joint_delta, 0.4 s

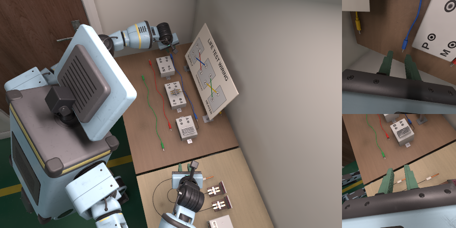R joints 112 106 -71 132 -61 61 -29, 372 -354 185, 40 54 -74, 80 -60 0, 25. L joints 120 12 -103 31 -92 69 -88, 770 244 66, 34 11 -93, -89 35 -29, 28. Torso joints 391. Base. Camera 152 -481 1169, 30 32 -90, 79 -61 4

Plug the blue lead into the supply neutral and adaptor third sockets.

R500500500500500500500499 L490499499495497490503500
